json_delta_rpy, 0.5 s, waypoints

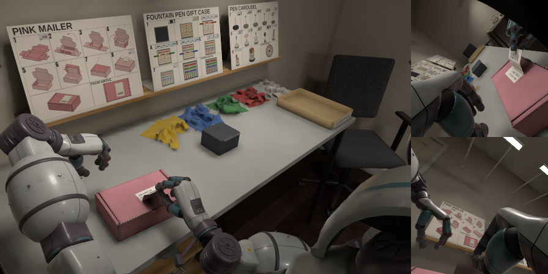R 651 53 136, 94 -4 -35, 32 -26 91, 0, tips 22 45 152, 26 61 154, 9 56 79. L 848 152 140, 25 -27 -93, 12 96 -24, 25, tips 21 -35 153, 30 -81 155, 6 -81 154. Base. Camera 109 525 763, 55 -65 -52, -72 -69 10

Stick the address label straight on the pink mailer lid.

{"right": {"position": {"x": 42.8, "y": -4.4, "z": 13.9}, "rotation": {"roll": -0.4, "pitch": -3.3, "yaw": -0.3}, "thumb": {"thumb_x": 0.9, "thumb_y": 5.7, "thumb_z": -1.6}, "index": {"index_x": 0.7, "index_y": -4.6, "index_z": -1.7}, "middle": {"middle_x": 0.0, "middle_y": -0.3, "middle_z": 0.2}}, "left": {"position": {"x": 0.1, "y": -0.2, "z": -0.6}, "thumb": {"thumb_x": -0.3, "thumb_y": -0.3, "thumb_z": 0.1}, "index": {"index_x": 0.0, "index_y": -0.2, "index_z": 0.0}, "middle": {"middle_x": 0.0, "middle_y": 0.9, "middle_z": -0.7}}, "base": {"forward": -0.1, "left": 0.0, "turn_left": 0.0}}
